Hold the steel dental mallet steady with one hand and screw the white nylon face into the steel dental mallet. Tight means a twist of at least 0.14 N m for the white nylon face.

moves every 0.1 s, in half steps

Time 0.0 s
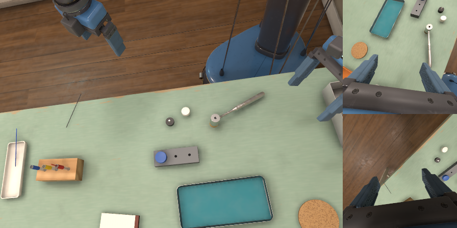C568 R433623345500600500584500446094e480589404 L547637305454580461465524591094e608602398

R500500500500500500460 L500500500500500500460
R509500495500490500460 L498500504501500502460
R521502488500476500460 L491500508502498503460
R536506478500458500500 L485500514500498504500
R547510469500442500460 L482502516501498506460
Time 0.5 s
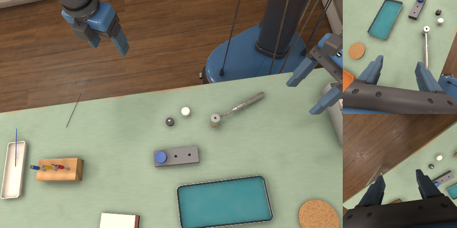C568 R439624341500600500595500468063e482589404 L544637307452579461463522590065e609602399

R557516463500428500500 L479504520503496510463
R564524459500416500500 L474506523503496510500
R567532457500410500500 L471510525503496510500
R565540456500410500500 L468514529506496510500
R560546459499410498500 L468516529507496512500
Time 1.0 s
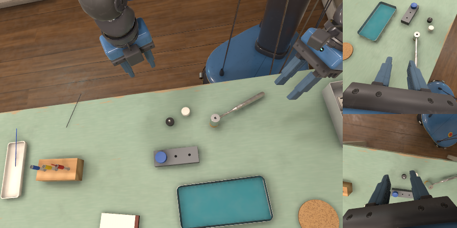C568 R456633329500600501588500547044e490590400 L536640313447576463458514589036e612602401

R557552463499408498500 L469518526506496513500
R552560466499408498500 L472520524504496511500
R547566469500408500500 L476518522504496511500
R544564471498412501500 L477518521504498511500
R539560476497420499500 L480518517505498509500
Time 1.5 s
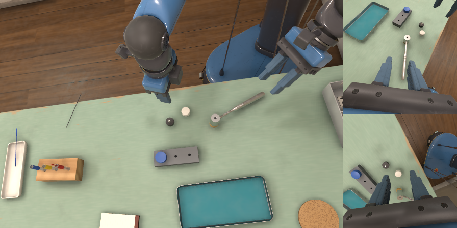C568 R470650320500600501521499598044e495589396 L529645319440572464454506588036e615601402

R534554479499430498500 L483516515504498507500
R528546481500440500500 L485514514504498507500
R521536485498452501500 L488512512503498505500
R517528490497462499500 L489510509500498504500
R510516494499476498500 L492506507502498503500
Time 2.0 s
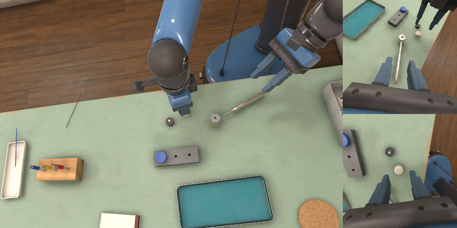C568 R476661316500600500473500596044e497586392 L525649322438570465451501587036e617601401

L498502504501500502500
R502500499
R500500500498500501500
hold
hold
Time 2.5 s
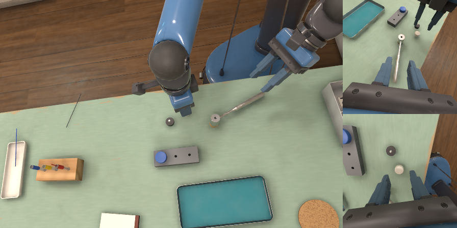C568 R477661316500600500471500596044e497586392 L525649323437569465451500587036e617601401

R500506500 L500510500
R500514500 L500526500
R502524499 L500542500
R502530499 L501556502
R502532499 L501562502
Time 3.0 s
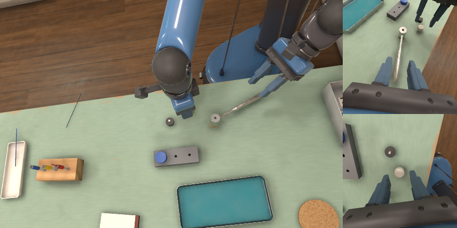C568 R477667316500600500471500596044e497585390 L525660323437569465451500587036e616601400

R500530500 L503560501
R500528500 L503554501
R500524500 L501546502
R500518500 L500534500
R501514502 L500524500500498500500
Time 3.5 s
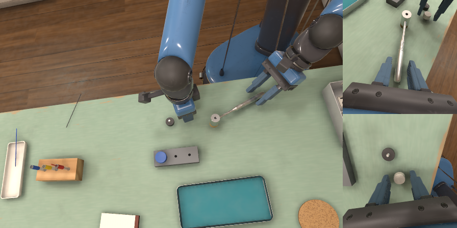C568 R477674316500600500471500596044e496581386 L526673323437569465451500587036e613602398

R500506500 L501516502
L501506502
R500500500
R500500500500500500460 L500498500500500500464
R500500500500500500460
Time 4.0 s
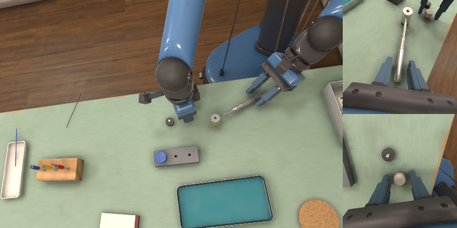C568 R477674316500600500471500596043e495581385 L526674323437569464451500587036e613602397

R500500500500500500460
R500500500500500500464
hold
hold
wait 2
R500480500
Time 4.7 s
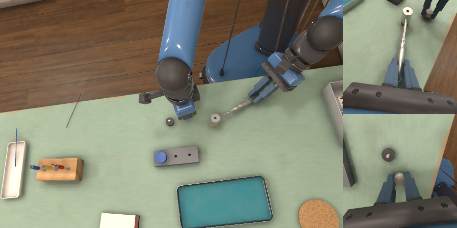C568 R477675316500600500471500596023e495580385 L526674323437569464451500587014e613602397

R500460500500494500500
R503446501499472503500
R508438498499450505500
R531440489499434510500
R554452481499426510500
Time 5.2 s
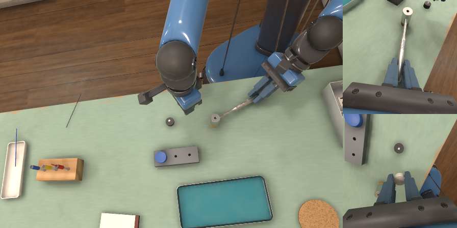C568 R480660314496600498441499581023e499587392 L525674323438569464450500587014e613602397

R567472479499430510500
R565492480502438511500
R557500482501448509500
R546498484500456507500
R535498488500466504500
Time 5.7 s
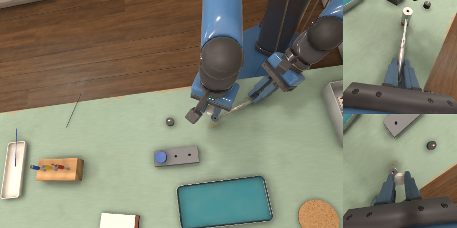C568 R496657309489599494407492537023e508587392 L526674323437569464451500587014e613602397

R525500492502478503500
R514500496501488502500
hold
hold
hold
R498502501
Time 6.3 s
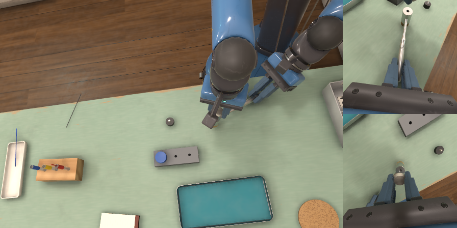C568 R499657308488599494404490526023e509587391 L526674323437569464451500587014e613602397

R497506499
R499508498
R499508498
R497510499
R497510499
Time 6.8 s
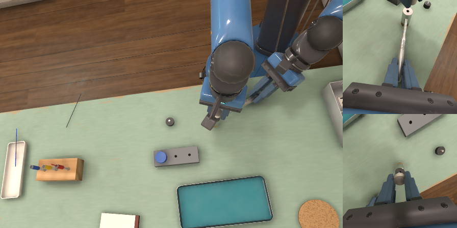C568 R499659308488599494404490526023e509586390 L526674323437569464451500587014e613602397

R497510499
R497510499
R499510498
R500510500
R499510498
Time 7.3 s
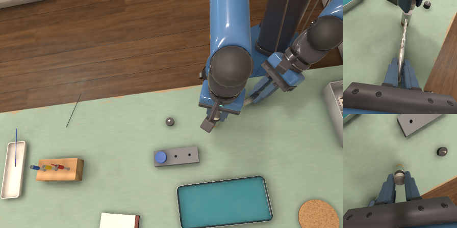C568 R498662307488599494404490526023e509585389 L526674323437569464451500587014e613602397

R497510499
R498510501
R500510500
R500500500
hold
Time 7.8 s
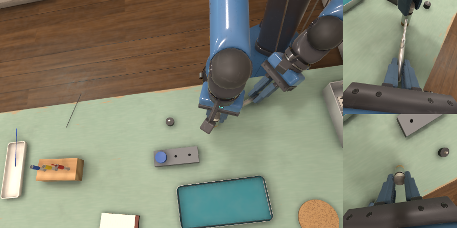C568 R498664307488599493404490526023e508585388 L526674323437569464451500587014e613602397

hold
hold
hold
hold
R500500500493546497500
R500500500488592496500
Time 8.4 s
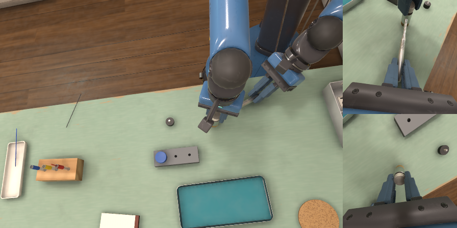C568 R498664307488599493409492540023e508585388 L526674323437569464451500587014e613602397

R500500500487606494500
R500500500487606494500
R500500500487606494500
R500500500487608494500
R500500500487608494500
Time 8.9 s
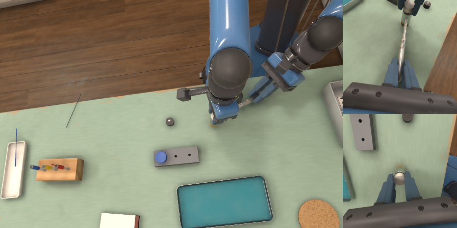C568 R498664307488599493486505599023e508585388 L526674323437569464451500587014e613602397

R500500500487608494500
R500500500487608494500
R500500500488608491500
R500500500488606491500
R500500500487606494500
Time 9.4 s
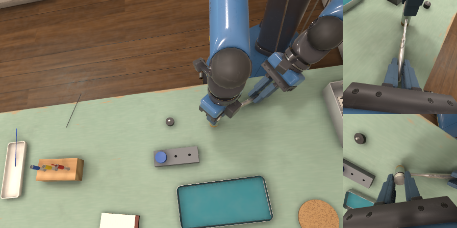C568 R498664307488599493578514562023e508585388 L526674323437569464451500587014e613602397

R500500500489608493500
R500500500488608491500
R500500500488608491500
R500500500489608493500
R500500500489606493500
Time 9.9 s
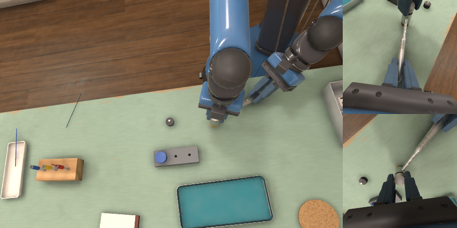C568 R498664307488599493593509464023e509585388 L526674323437569464451500587014e613602397

R500500500488606491500
R500500500488608491500
R500500500488608491500
R500500500488608491500
R500500500488608491500
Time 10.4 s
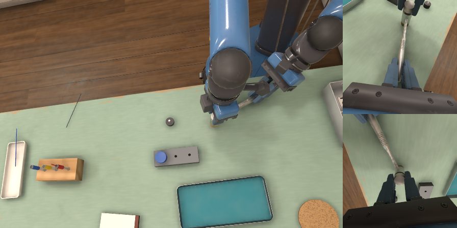C568 R498664307488599493517495402023e508585388 L526674323437569464451500587014e613602397

R500500500489606493500
R500500500489606493500
R500500500488608491500
R500500500486608492510
R500500500487608494509
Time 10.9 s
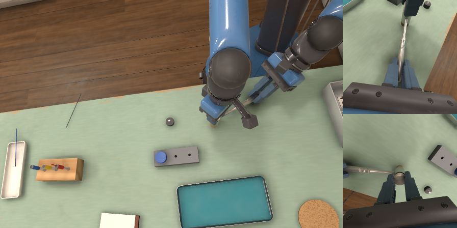C568 R498664307488599493424486436023e508585388 L526674323437569464451500587014e613602397

R500500500489600493500
R500500500492562495500
R500500500497522499500
hold
hold
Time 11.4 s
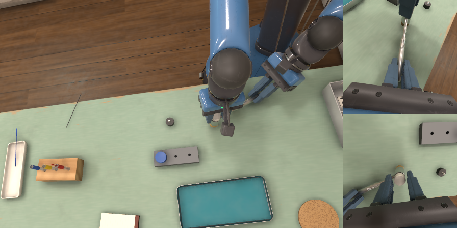C568 R498664307488599493403487480032e508585388 L526674323437569464451500587014e613602397

hold
hold
R500500500507450503500
R500500500511400507500
R500500500514386508500
R501500502514386508500
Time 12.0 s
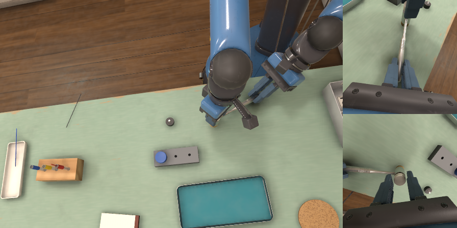C568 R498664307488599493440487421032e509585388 L526674323437569464451500587014e613602397

R500498500514384508500
R500500500514384508500
R500500500514384508500
R500498500514384508500
R500498500514384508500
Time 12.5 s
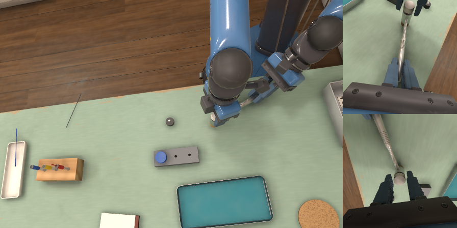C568 R498664307488599493545499411032e509585388 L526674323437569464451500587014e613602397

R501500502514384508500
R501500502514384508500
R500500500514384508500
R500500500514386508500
R500498500514386508500
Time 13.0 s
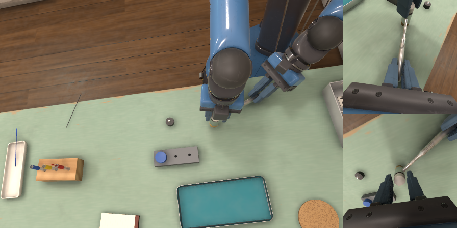C568 R498664307488599493599512501032e509585388 L526674323437569464451500587014e613602397

R500498500514384508500
R498500501514384508500
R498500501514384508500
R500498500514384508500
R500498500514384508500
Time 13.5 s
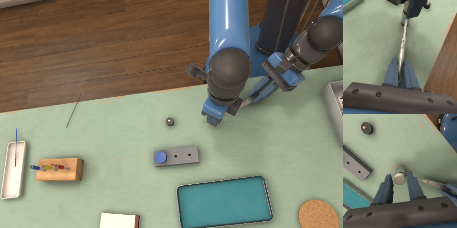C568 R498664307488599494542511590032e508585388 L526674323437569464451500587014e613602397

R500500500512384509500
R500500500512384509500
R501500502514384508500
R500500500514386508500
R500500500514384508500
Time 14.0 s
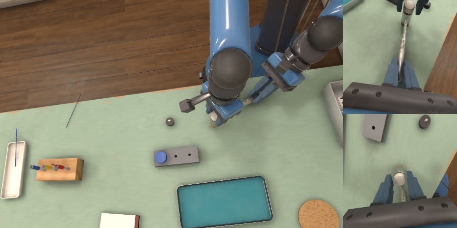C568 R498664307488599493437498578032e508585388 L526674323437569464451500587014e613602397

R500498500514384508500
R500498500513392506487
R500500500508434505500
R500500500501478502500
R501500502500496500500
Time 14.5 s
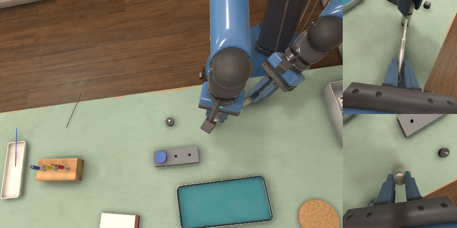C568 R498664307488599493404490526024e509585388 L526674323437569464451500587014e613602397

hold
hold
R500500500499508498495
R500500500495550496500
R500500500489594493500
R500500500486612492500
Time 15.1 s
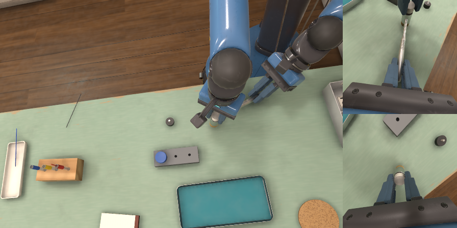C568 R498664307488599493419494559024e508585388 L526674323437569464451500587014e613602397

R500500500486614492500
R500500500486616492500
R500500500486616492500
R500500500486616492500
R500500500486616492500
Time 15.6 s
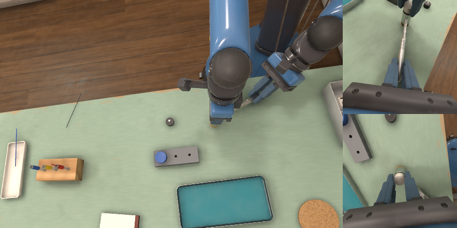C568 R498664307488599493517509598024e508585388 L526674323437569464451500587014e613602397

R500500500486616492500
R500500500486616492500
R500500500486616492500
R500500500486614492500
R500500500486614492500
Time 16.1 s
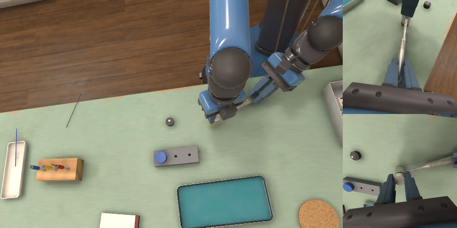C568 R498664307488599493595514528024e508585388 L526674323437569464451500587014e613602397

R500500500486616492500
R500500500486616492500
R500500500486616492500
R500500500486616492500
R500500500486616492500
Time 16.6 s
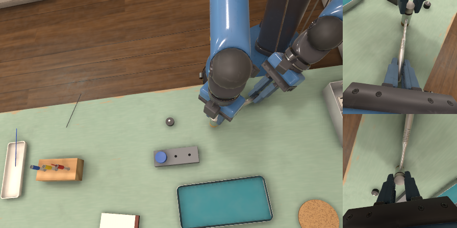C568 R498664307488599493567503426024e509585388 L526674323437569464451500587014e613602397

R500500500486616492500
R500500500486616492500
R500500500486616492500
R500500500486616492500
R500500500486616492500
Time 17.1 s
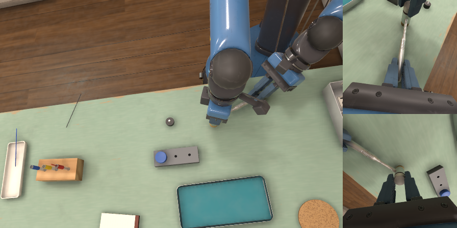C568 R498664307488599493463489408024e509585388 L526674323437569464451500587014e613602397

R500500500486616492510
R500500500486616492508
R500500500486608492500
R500500500492566495500
R500500500497522499500
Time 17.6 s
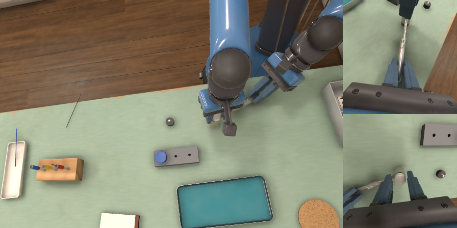C568 R498664307488599493403487477033e508585388 L526674323437569464451500587014e613602397

R500498500
hold
hold
hold
R500500500507450503500
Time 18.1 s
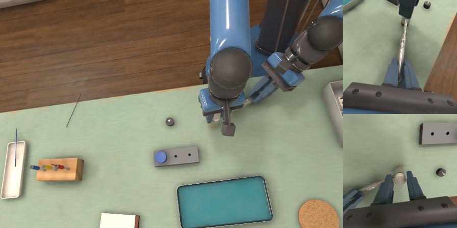C568 R498664307488599493404486474032e509585388 L526674323437569464451500587014e613602397

R500500500513402506500
R500500500514386508500
R500500500514384508500
R500498500513384506500
R500498500513384506500
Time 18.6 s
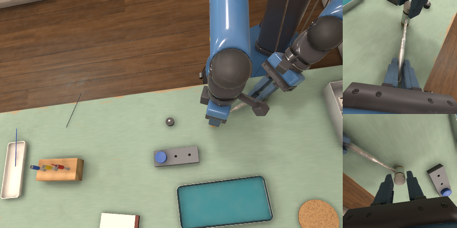C568 R498664307488599493481491402032e508585388 L526674323437569464451500587014e613602397

R499500503514386508500
R500500500514386508500
R500500500514384508500
R500500500512384509500
R500500500514384508500
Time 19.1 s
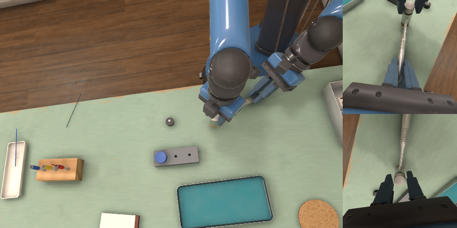C568 R498664307488599493579505439032e508585388 L526674323437569464451500587014e613602397

R500498500514384508500
R500498500514384508500
R501500502514384508500
R500500500514384508500
R500500500514384508500
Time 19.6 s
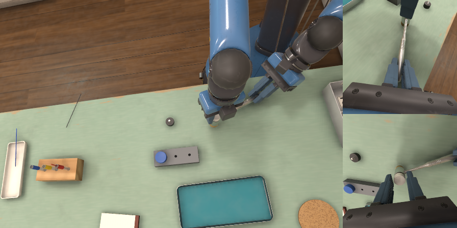C568 R498664307488599493589513544032e508585388 L526674323437569464451500587014e613602397

R500498500512386509500
R500498500512384509500
R500500500514384508500
R500500500514386508500
R500500500514384508500
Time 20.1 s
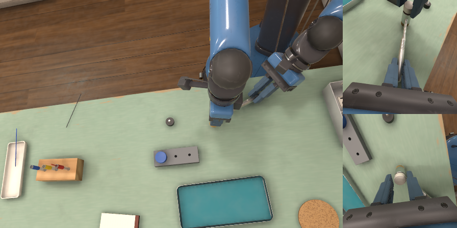C568 R498664307488599493499507600032e508585388 L526674323437569464451500587014e613602397

R501500502514384508500
R500500500514384508500
R500500500514384508500
R500498500514384508500
R500498500511392507488
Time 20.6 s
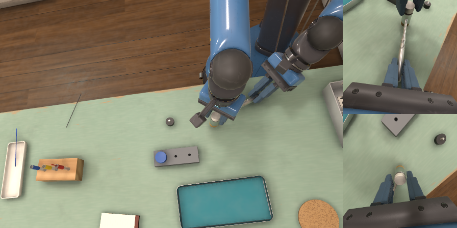C568 R498664307488599494410492544032e509584388 L526674323437569464451500587014e613602397

R500500500507434503500
R498500501503478501500
hold
R500500500500508500500
R500500500493550497495
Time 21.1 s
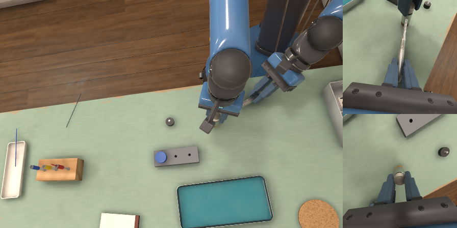C568 R498664307488599493406491533024e508585388 L526674323437569464451500587014e613602397

R500500500489594493500
R500500500486612492500
R500500500486614492500
R500500500488616491500
R500500500488616491500
